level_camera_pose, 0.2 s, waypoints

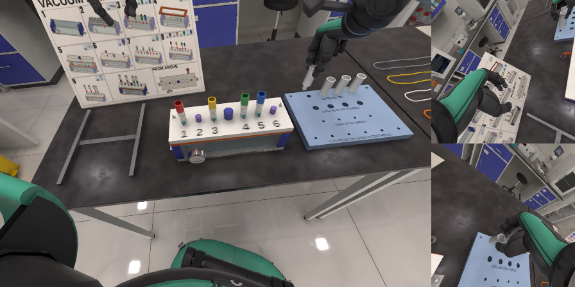R 241 285 419, 1 100 0, 8 0 100, 16, tips 15 30 125, 24 62 125, 6 60 126, -10 41 60, -22 40 55. L -210 144 433, 0 100 0, -60 0 -80, 36, tips 15 -21 124, 24 -72 125, 7 -73 125, -10 -40 66, -22 -39 59. Base. Head 17 46. Camera 1231, -5 83 56, 100 5 0
R560571355501600500508500600016t500500500i500500500m500500500r500500500l500500500 L447536358500600500440500420036t500500500i500500500m500500500r500500500l500500500 B500500500 E500500

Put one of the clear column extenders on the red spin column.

R528556340501600500508500600002t500508498i500499500m500495498r500501497l500500498
